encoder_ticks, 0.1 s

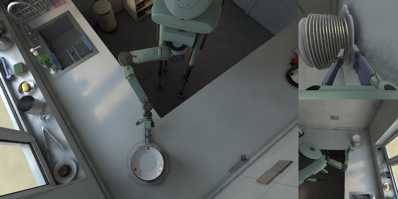R joints 67 97 -112 117 -9 -30 16, 861 -18 840, 91 30 -30, -28 -8 -96, 19. Torso joints 607. Base. Camera 940 75 2053, -30 -14 -95, -30 95 -5
2813,3146,773,3377,1948,1710,2229,19,607,0,0,2048

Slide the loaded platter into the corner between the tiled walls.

2746,3127,782,3293,1958,1719,2225,19,607,0,0,2048
